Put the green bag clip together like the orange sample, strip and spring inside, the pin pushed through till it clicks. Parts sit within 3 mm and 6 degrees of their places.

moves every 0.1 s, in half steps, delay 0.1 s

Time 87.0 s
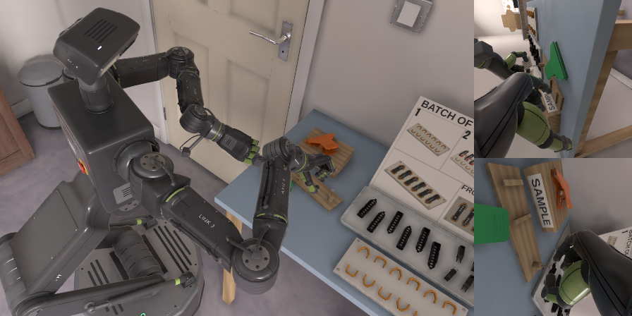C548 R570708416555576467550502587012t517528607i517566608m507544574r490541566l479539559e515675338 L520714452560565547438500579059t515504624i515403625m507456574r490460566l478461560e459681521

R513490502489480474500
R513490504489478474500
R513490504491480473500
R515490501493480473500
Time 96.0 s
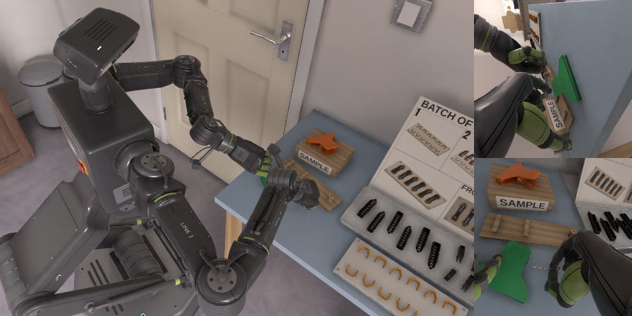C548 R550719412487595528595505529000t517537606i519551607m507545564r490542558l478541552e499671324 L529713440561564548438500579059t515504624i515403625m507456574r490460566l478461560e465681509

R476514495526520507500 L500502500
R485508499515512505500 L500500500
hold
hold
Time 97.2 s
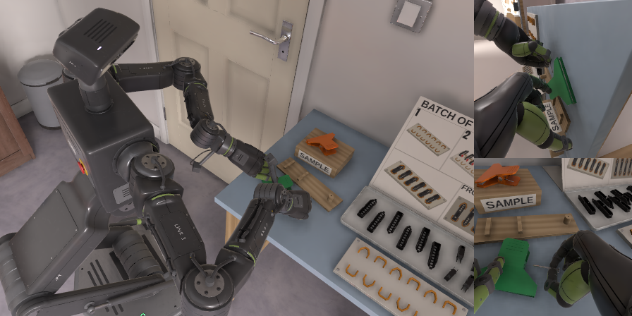C548 R547724411490590542599505512000t518537606i519551608m507545564r490542557l478541552e493670320 L529717439561564546440500580059t515504624i515403625m507456574r490460566l478461560e465683509

R496502511500502500500 L498512500e499516496
R496500511t500502499i500498499m500500501r500500501 L498508500e499522494
R496498509m500499502l500499501 L498506502e497522496
Rm500499503r500499502l501499502 Le498514498
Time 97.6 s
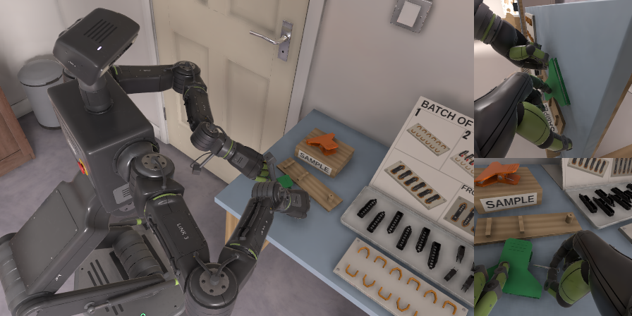C548 R547725413491590542599505510000t518537606i519551608m507545565r490542558l478541552e494670321 L529719439561564546440500580059t515504624i515403625m507456574r490460566l478461560e465686509

Rt501502499r500499502
Li501501500
hold
hold
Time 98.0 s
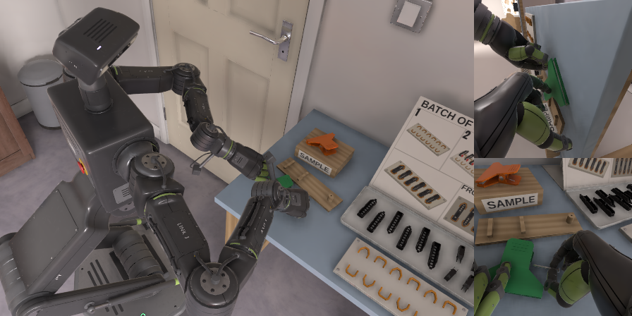C548 R547725413491590542599505510000t518537606i519551608m507544567r490541560l479540554e495670322 L529720439561564546440501580060t515504624i514402625m507456574r490460566l478461560e464688509

hold
Li502501501
hold
hold
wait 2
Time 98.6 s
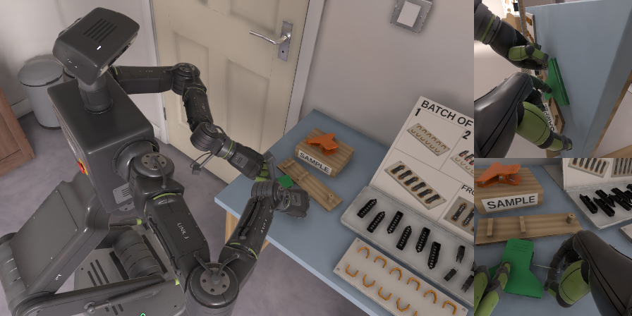C548 R547725413491590542599505510000t518537606i519551608m507544567r490541560l479540554e495670322 L529720439561564546440501580060t515504624i515402625m507456574r490460566l478461560e464688509

Li502502500
hold
hold
R497498505
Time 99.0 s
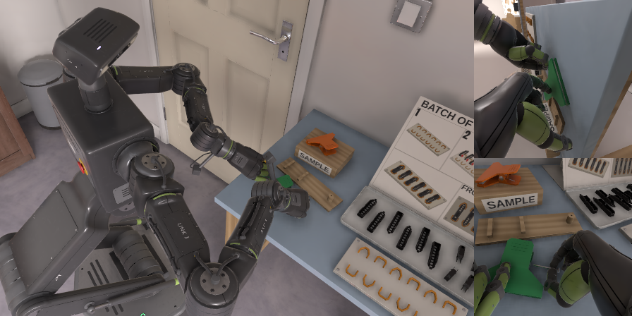C548 R547725413491590542599505510000t518537606i519551608m507544567r490541560l479540554e495670322 L529720439562564546440501580059t515504624i515403625m507456574r490460566l478461560e464688509

R495498507
R496498509
R498498511
R498498511
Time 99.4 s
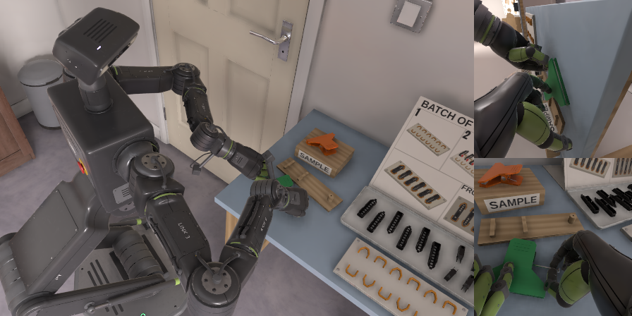C548 R546725414491590542599505510000t518537606i519551608m507544567r490541560l479540554e495671322 L529720439561564546440501580059t515504624i515403625m507456574r490460566l478461560e464688509

R498498509 Li502501501
hold
Li502499501
hold
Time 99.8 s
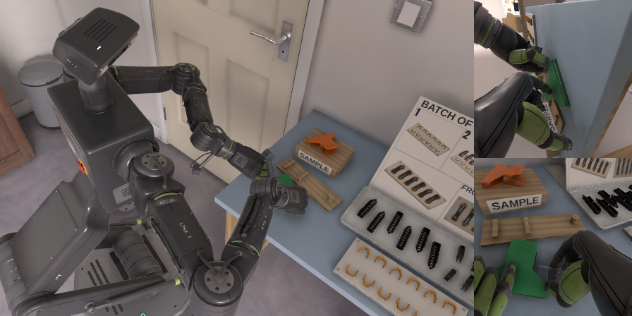C548 R546725415491590542599505510000t518537606i519551608m507544567r490541560l479540554e497671323 L529719439562564546440501580059t515504624i515404626m507456574r490460566l478461560e464688509

hold
Li502498499
hold
hold
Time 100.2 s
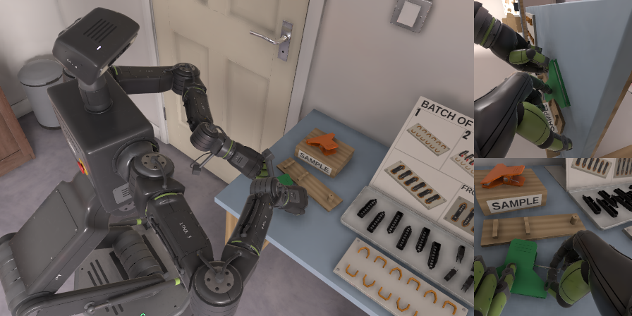C548 R546725415491590542599505510000t518537606i519551608m507544567r490541560l479540554e497671323 L529719439562564546440501580059t515504624i515403626m507456574r490460566l478461560e464688509

hold
hold
Li501499500
hold
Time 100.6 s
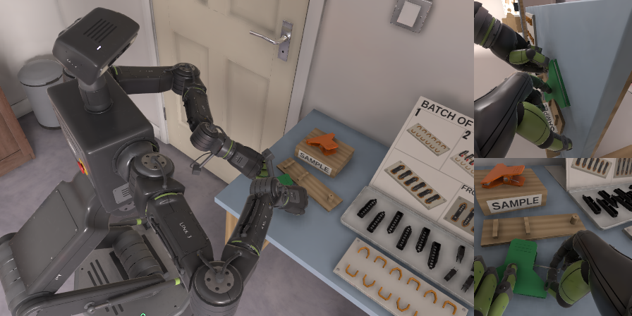C548 R546725415491590542599505510000t518537606i519551608m507544567r490541560l479540554e497671323 L529720439561564546440501580059t515504624i515403625m507456574r490460566l478461560e464688509

hold
hold
hold
hold
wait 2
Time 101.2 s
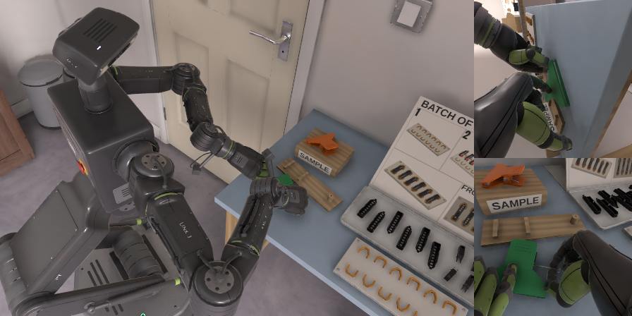C548 R546725415491590542599505510000t518537606i519551608m507544567r490541560l479540554e497671323 L529720439561564546440501580059t515504624i515403625m507456574r490460566l478461560e464688509

hold
Rt499502499m500500501l500500501
hold
hold
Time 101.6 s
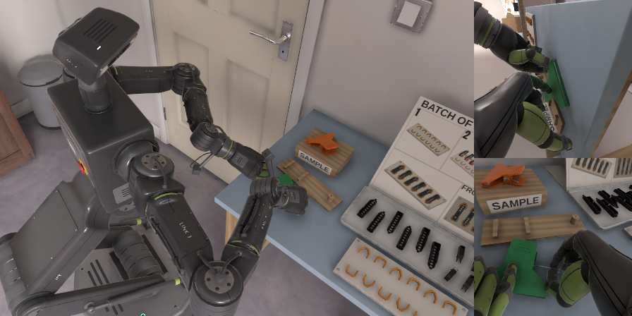C548 R546725415491590542599505510000t517537606i519551608m507544567r490541560l479540554e497671323 L529720439561564546440501580059t515504624i515403625m507456574r490460566l478461560e464688509

R499498496
R502498489
R505494485
R507488484
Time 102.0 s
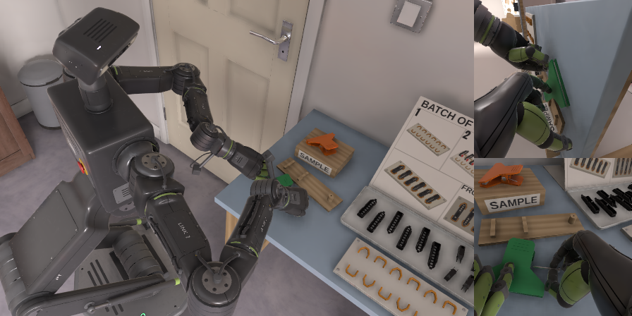C548 R547725414491590542599505510000t517537606i519551608m507544568r490541560l478540555e496671322 L529720439561564546440501580060t515504624i515402625m507456574r490460566l478461560e464688509

R504482489
R501478496
R498484500
hold
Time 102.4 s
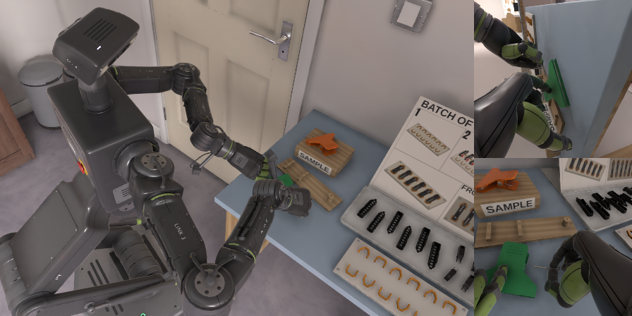C548 R548721411491590542599505510000t517537606i519551608m507544568r490541560l478540555e493670321 L529720439561564546440501580060t515504624i515402625m507456574r490460566l478461560e464688509

hold
Li501500501
hold
hold
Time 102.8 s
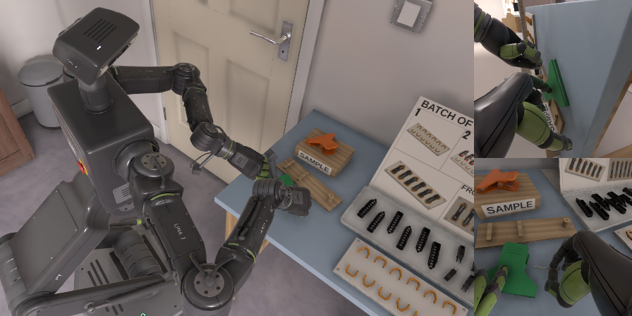C548 R547721411491590542599505510000t517537606i519551608m507544568r490541560l478540555e493670321 L529720439561564546440501580060t515504624i515402626m507456574r490460566l478461560e464688509

R500498502 Li501501500
hold
R500500502 Li501501500
hold
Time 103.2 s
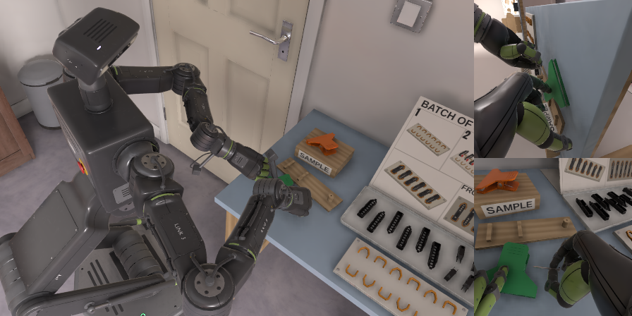C548 R548721411491590542599505510000t517537606i519551608m507544568r490541560l478540555e493670321 L529720439561564546440501580060t515504624i515402626m507456574r490460566l478461560e464688509

hold
Li501502500
hold
hold
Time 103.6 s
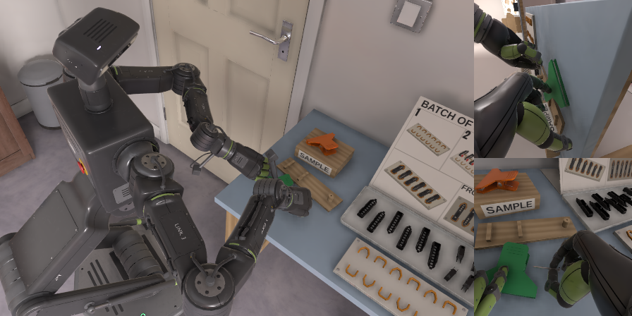C548 R548721411491590542599505510000t517537606i519551608m507544568r490541560l478540555e493670321 L529720439561564546440501580060t515504624i515402625m507456574r490460566l478461560e464688509

hold
hold
hold
hold
hold
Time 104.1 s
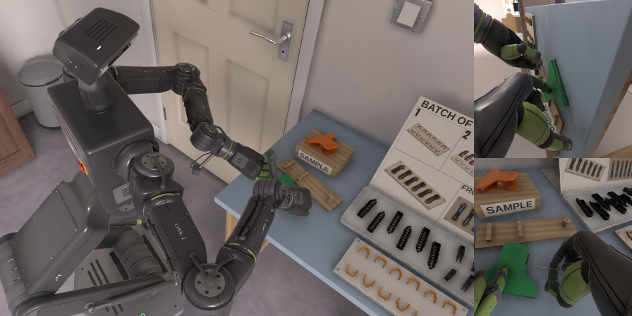C548 R548721411491590542599505510000t517537606i519551608m507544568r490541560l478540555e493670321 L529720439561564546440501580059t515504624i515403625m507456574r490460566l478461560e464688509

hold
hold
hold
hold
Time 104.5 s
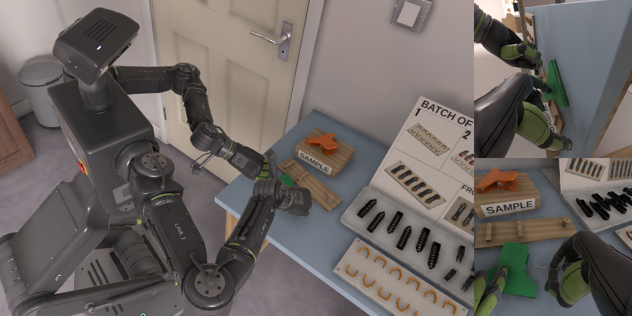C548 R548721411491590542599505510000t517537606i519551608m507544568r490541560l478540555e493670321 L529720439561564546440501580059t515504624i515402625m507456574r490460566l478461560e464688509

Li502502501
hold
hold
Rt501502499
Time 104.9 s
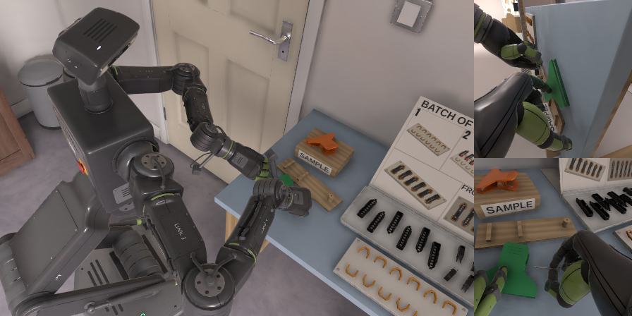C548 R548721411491590542599505510000t517537606i519551608m507544568r490541560l478540555e493670321 L529720439561564546440501580059t515504624i515403626m507456574r490460566l478461560e464688509

hold
hold
Li501502500
hold
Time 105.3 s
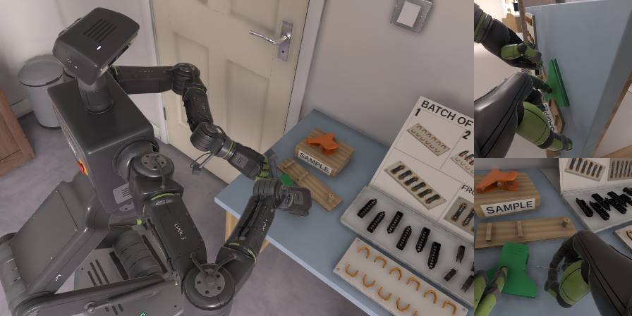C548 R548721411491590542599505510000t517537606i519551608m507544568r490541560l478540555e493670321 L529720439561564546440501580059t515504624i515403626m507456574r490460566l478461560e464688509

hold
hold
hold
hold
hold
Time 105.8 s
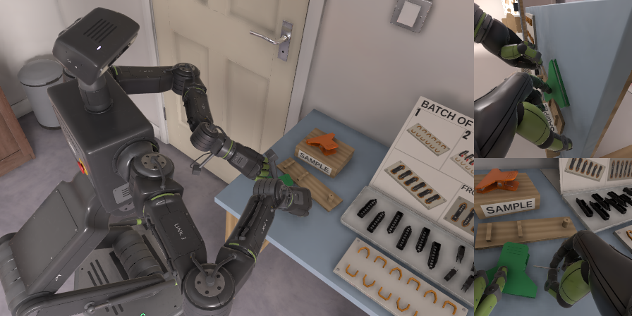C548 R548721411491590542599505510000t517537606i519551608m507544568r490541560l478540555e493670321 L529720439561564546440501580059t515504624i515403625m507456574r490460566l478461560e464688509

hold
hold
hold
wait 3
Li500501501
